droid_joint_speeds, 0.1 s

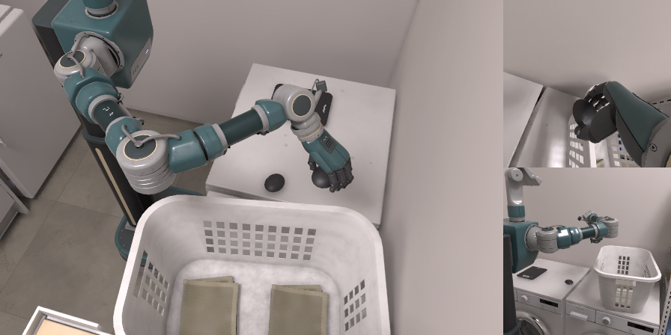R joints 98 42 -93 87 -117 77 -116, 670 -189 336, -2 -2 -100, 96 -29 -1, 57, tips 15 11 124, 21 83 126, 4 84 125, -12 78 122, -28 79 109. Torso joints 828. Camera 652 -788 1194, -15 55 -82, 96 27 0

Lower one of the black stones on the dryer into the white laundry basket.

[-0.03, 0.39, 0.03, -0.11, 0.03, -0.20, -0.36, 0.56, 0.000, 0.000, 0.000, 0.000, 0.000, 0.000, 0.000, 0.000, 0.000, 0.000, 0.000, 0.000, 0.000, 0.000, 0.000, 0.000]
